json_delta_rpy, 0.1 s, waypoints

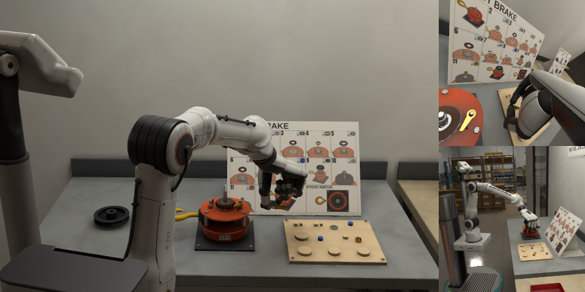R 652 -147 925, 0 -1 -100, 86 -50 1, 1, tips 24 49 155, 26 80 157, 9 64 89, -15 61 80, -31 59 72. Base. Camera -734 -374 1648, 90 26 -36, 27 -96 0

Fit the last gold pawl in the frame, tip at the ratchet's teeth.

{"arm": {"position": {"x": -8.0, "y": 47.4, "z": 30.6}, "rotation": {"roll": 0.2, "pitch": -0.2, "yaw": 17.2}, "grip": 0.00, "thumb": {"thumb_x": 1.0, "thumb_y": 8.9, "thumb_z": -4.3}, "index": {"index_x": 2.0, "index_y": -8.8, "index_z": -4.3}, "middle": {"middle_x": 0.0, "middle_y": 0.0, "middle_z": -0.1}, "ring": {"ring_x": 0.1, "ring_y": 0.1, "ring_z": 0.0}, "little": {"little_x": 0.8, "little_y": -0.4, "little_z": 0.4}}, "base": {"forward": -0.1, "left": 0.1, "turn_left": 0.0}}
